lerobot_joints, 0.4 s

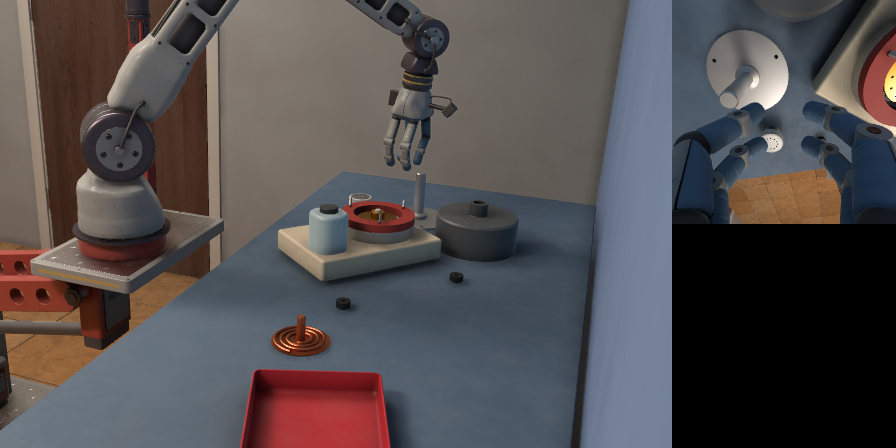R joints -38 29 92 5 62 135, 748 362 147, -10 2 -100, -17 -99 0, 33, tips 19 -24 146, 18 25 146, -18 24 147, -18 -24 147. Torso joints 311. Camera 1111 -1124 551, -30 89 -34, 94 34 4
{"j1.pos": -37.8, "j2.pos": 29.5, "j3.pos": 92.3, "j4.pos": 4.7, "j5.pos": 62.0, "j6.pos": 135.3, "grip.pos": 26, "thumb_x.pos": 18.5, "thumb_y.pos": -24.3, "thumb_z.pos": 146.2, "index_x.pos": 18.4, "index_y.pos": 24.8, "index_z.pos": 146.3, "middle_x.pos": -18.4, "middle_y.pos": 24.2, "middle_z.pos": 146.7, "ring_x.pos": -18.4, "ring_y.pos": -24.4, "ring_z.pos": 146.5, "t1.pos": 311.1}

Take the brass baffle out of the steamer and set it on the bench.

{"j1.pos": -27.7, "j2.pos": 25.7, "j3.pos": 99.7, "j4.pos": 9.1, "j5.pos": 66.1, "j6.pos": 123.1, "grip.pos": 26, "thumb_x.pos": 18.5, "thumb_y.pos": -24.9, "thumb_z.pos": 146.1, "index_x.pos": 18.4, "index_y.pos": 24.5, "index_z.pos": 146.3, "middle_x.pos": -18.4, "middle_y.pos": 24.4, "middle_z.pos": 146.8, "ring_x.pos": -18.4, "ring_y.pos": -24.3, "ring_z.pos": 145.9, "t1.pos": 311.1}
